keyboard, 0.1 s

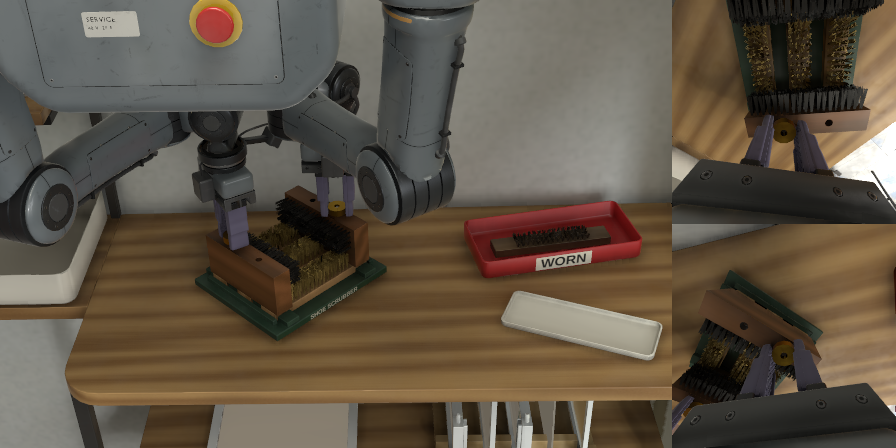R -42 870 1318, 0 100 0, 100 0 -5, 27. L -197 869 1251, 0 100 0, 48 0 -88, 29. Base. Camera 985, -3 57 82, 100 5 0

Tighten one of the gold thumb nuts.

R> q3 z12 L> q3 z15
